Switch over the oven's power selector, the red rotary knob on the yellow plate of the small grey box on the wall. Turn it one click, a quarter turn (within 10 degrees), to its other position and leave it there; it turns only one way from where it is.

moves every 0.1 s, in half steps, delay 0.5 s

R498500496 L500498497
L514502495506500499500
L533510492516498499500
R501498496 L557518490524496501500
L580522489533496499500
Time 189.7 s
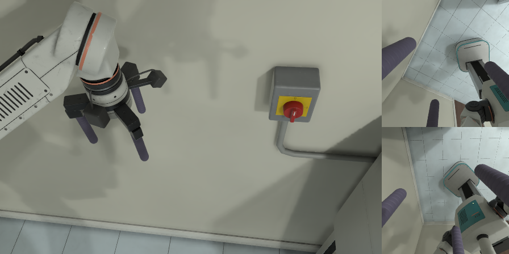C555 R514628243500600500561500421116e468617173 L454648345500600500561500421116e374629308

L594524487537498497500
L595524486537502497500
L593524489538504499500
L592524491538504499500
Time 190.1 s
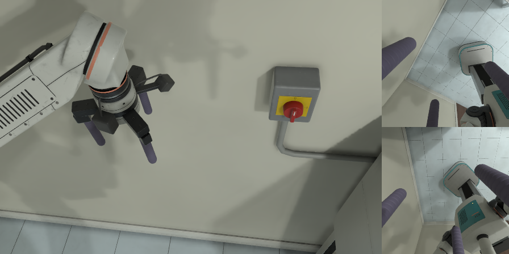C555 R513628243500600500561500421116e468617173 L461651345500599510562508422116e377630308

L589522491538506499500
L586520494537510500500
L582518496536512502500
L580518499536512505500e567520483
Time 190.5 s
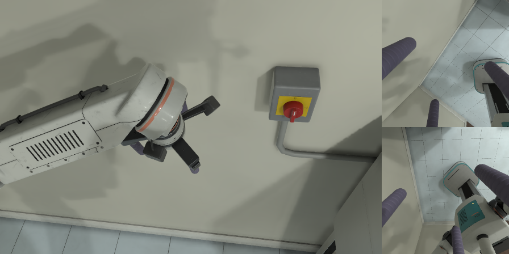C555 R514628243500600500561500421116e468617173 L482657343500593537562529427116e389630306

L574516500537512507500e567528490
L569514504537514507500e564530490
L564510508534514508500e558528486
L558508508533514509500
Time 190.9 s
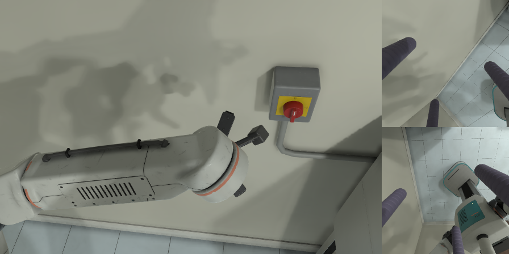C555 R514628243500600500561500421116e468617173 L501662342503579561557549434116e403632301

L552506511533512512500
L548506513534512515500
L544504515533512517500
L539504519531512518500
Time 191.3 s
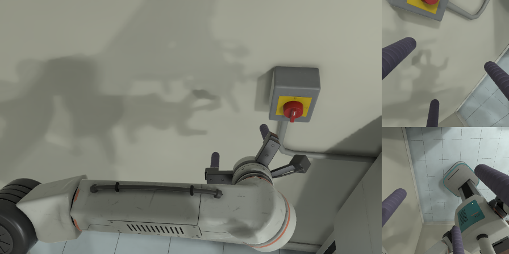C555 R514628243500600500561500421116e468617173 L516665343504562578548567444116e413636299

L533502522531512518500
L528500523531510518500
L522496524530508520500
L518496526529508521500
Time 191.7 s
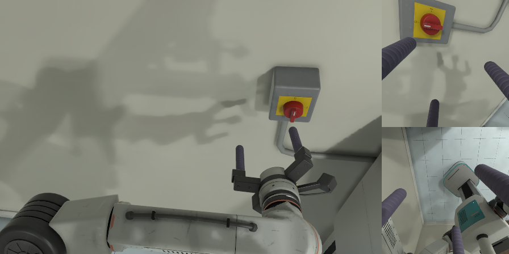C555 R514628242500600500561500421116e467617173 L528667346507542591535584458116e424640294

L513496527527506520500
L507494525524506518500
L503494520516504515500
L499496514510502510500
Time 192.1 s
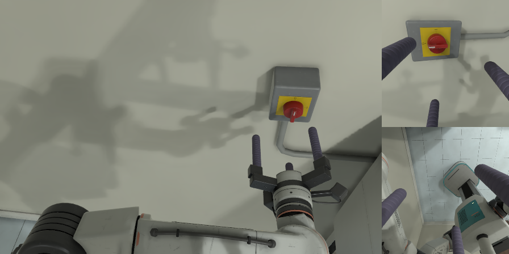C555 R514628243500600500561500421116e467617173 L536668351509521597519596478116e431644291

L498496506506500505500
hold
L497498500
hold
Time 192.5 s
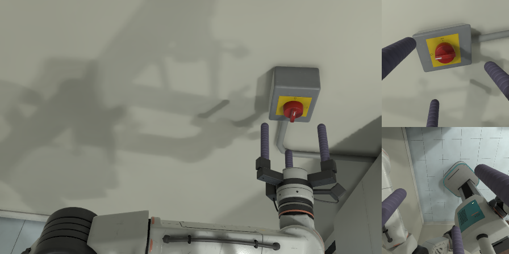C555 R514628243500600500561500421116e467617173 L539667357512504599503600496116e434647290

hold
hold
hold
L494496498
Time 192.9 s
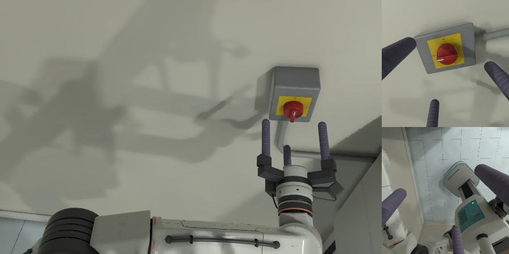C555 R514628242500600500561500421116e467617173 L540667358512500599500600500116e435648290

L491496498
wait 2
L498498499
L500498500500500500460
L501500508502502501460
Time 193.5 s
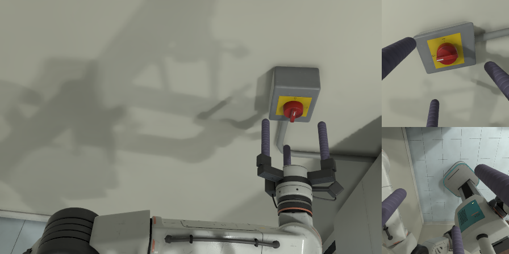C555 R514628243500600500561500421116e467617173 L539667358512500599500600500116e434648290

L503502520502502501460
L508504533500502500500
L512504544501502498466
L511504546501502498500
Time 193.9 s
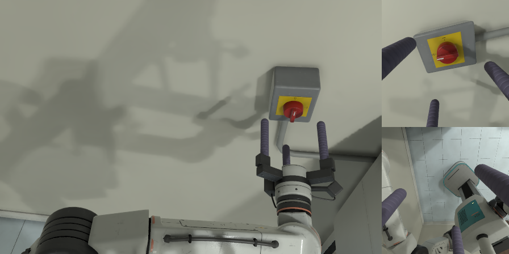C555 R514628243500600500561500421116e467617173 L539667358512500599500600500116e434648290

L507502540500502500500
L503498530500502500500
L500496517500502500460
L498498506500502500460
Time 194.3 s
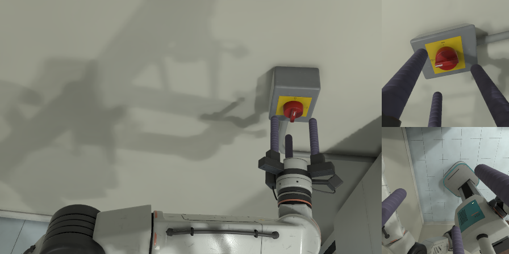C555 R514628242500600500561500421116e467617173 L541668364513500599500600500076e435650292

L499498502500502500460
L499500502500500500490
L499500502500500500490
L499500502500500500490
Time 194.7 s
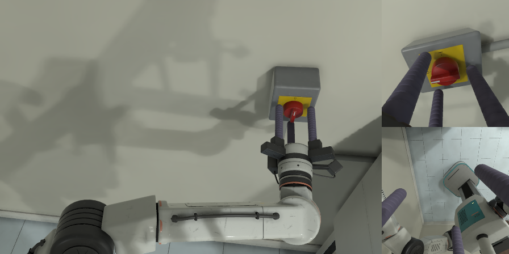C555 R514628243500600500561500421116e467617173 L543668372514500599500600500047e437655297

hold
R497500500
hold
hold
L499500502504500525500
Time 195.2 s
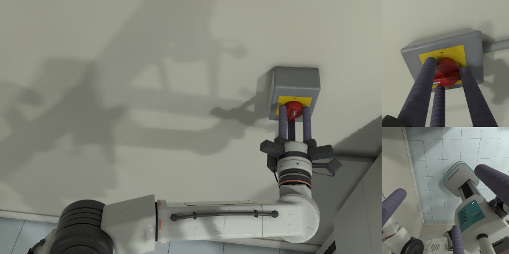C555 R514628242500600500561500421116e467617173 L543668372514500599500600500043e437655297

L499500502509500552500e507496483
L499500502510500570500
L499498502514500582500
L499498502514500585500
L499498502515500584500e508500479
L499498502515500584500
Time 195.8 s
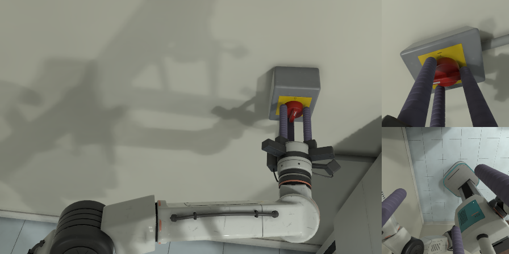C555 R514628242500600500561500421116e468617173 L543668372514500599481598503043e437654295

L499498502515502584500
L499498502515502581500
L497498500512502571500
L497498500511502556500
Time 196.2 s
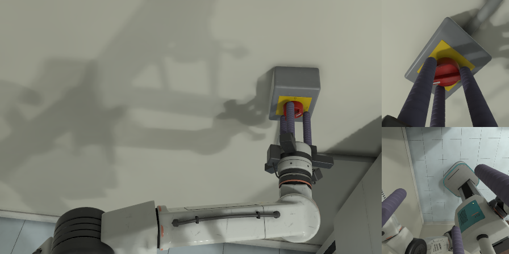C555 R514628242500600500561500421116e468617173 L543668372514501599433573509043e438653292

L496498502508502533500
hold
hold
L497498500503502502540
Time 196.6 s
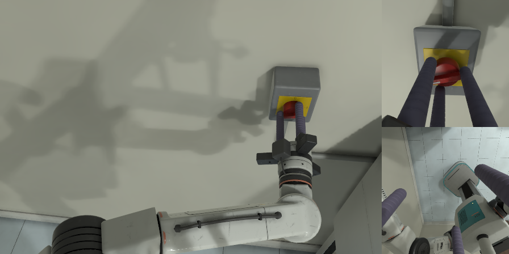C555 R514628242500600500561500421116e468617173 L543668372514501599402513514043e439651287

L497498498503502502540
L496498495502502501540
L496496492500500500540
L494496478500500500533
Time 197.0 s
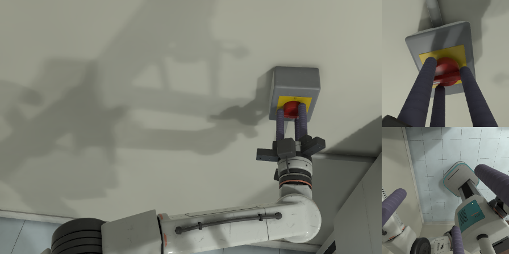C555 R514628242500600500561500421116e468617173 L543668372514500599401499514043e439651287

L491498458
L487496433
L485496416
L485498416
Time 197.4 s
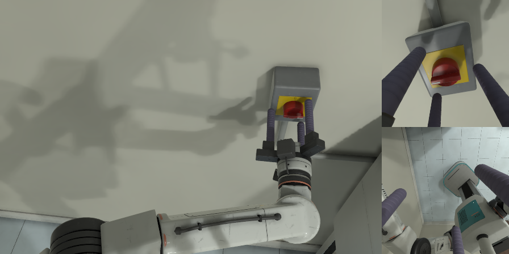C555 R514628243500600500561500421116e468617173 L543668372514500599401498514086e439650286

L485500426
L488500449
L493500470
L494498488
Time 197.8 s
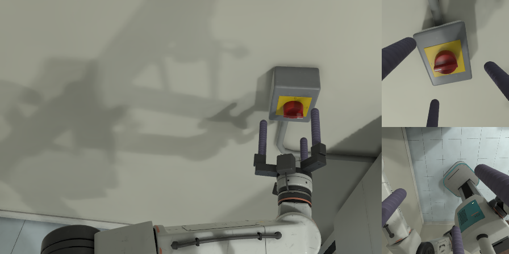C555 R514628243500600500561500421116e467617172 L542668361515500599401498515116e437647282

L495498496
hold
hold
hold
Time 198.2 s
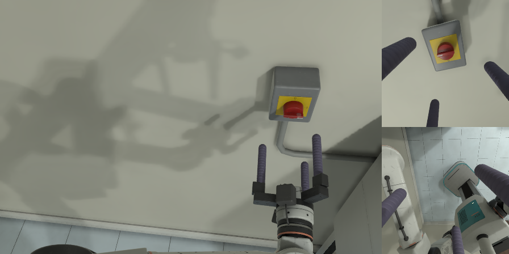C555 R514628242500600500561500421116e468617173 L539668346515500599401498515116e435641273

hold
hold
hold
hold
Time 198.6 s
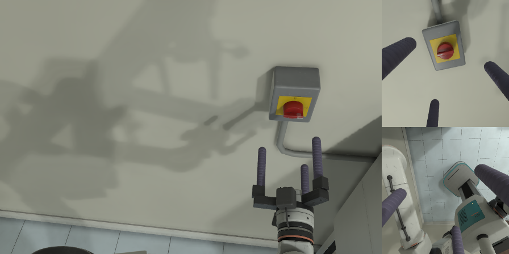C555 R514628243500600500561500421116e468617173 L539669346515500599401498515116e435641273

hold
hold
hold
hold
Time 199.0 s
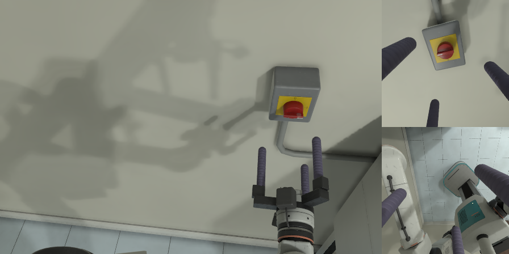C555 R514628243500600500561500421116e468617173 L539668346515500599401498515116e435641273

hold
hold
hold
hold
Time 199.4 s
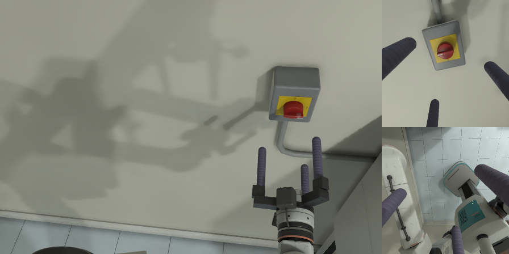C555 R514628243500600500561500421116e468617173 L539668346515500599401498515116e435641273

done
